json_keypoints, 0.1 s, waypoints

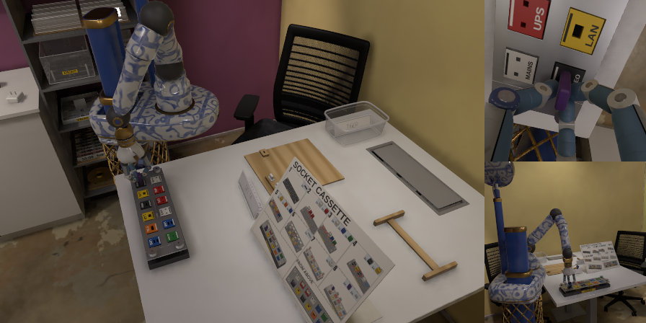R -6 -324 79, 7 -3 -100, -97 -24 -6, 8, tips 0 -15 146, 9 5 143, -9 7 144. Base. Camera 489 -1253 962, -10 76 -64, 99 11 -2
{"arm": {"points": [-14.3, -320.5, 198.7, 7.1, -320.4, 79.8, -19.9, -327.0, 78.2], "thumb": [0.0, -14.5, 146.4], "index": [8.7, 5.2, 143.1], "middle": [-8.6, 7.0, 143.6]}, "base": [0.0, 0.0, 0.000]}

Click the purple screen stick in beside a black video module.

{"arm": {"points": [-13.7, -320.2, 191.1, 3.6, -321.0, 71.9, -15.8, -325.8, 70.8], "thumb": [0.0, 3.2, 136.7], "index": [3.0, -2.8, 138.5], "middle": [1.2, -7.8, 134.9]}, "base": [0.1, 0.0, -0.001]}
